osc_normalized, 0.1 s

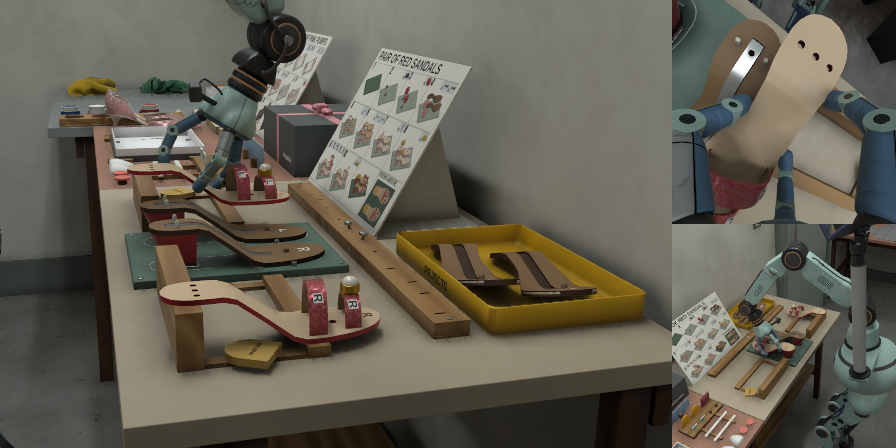R 352 128 93, -53 -3 -85, -8 100 2, 79, tips 0 -43 147, 43 25 147, -42 27 147. Base. Camera 192 -1171 377, 28 92 -27, 96 -28 1

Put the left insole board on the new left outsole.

[0.007, -0.029, -0.007, 0.001, 0.001, -0.007, 0.10, 0.000, 0.000, 0.000, 0.000, 0.000, 0.000, 0.000, 0.000, 0.000, 0.000, 0.000, 0.000]
